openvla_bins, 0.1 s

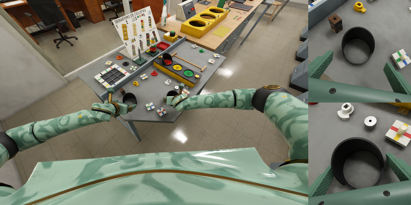R 125 -26 688, -3 -14 99, 100 -2 3, 107. L -169 9 604, 18 -15 97, 97 22 -14, 106. Base. Camera 591, 0 -53 -85

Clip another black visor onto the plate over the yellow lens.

128 128 128 128 128 128 247 128 128 128 128 128 128 246 128 128 128
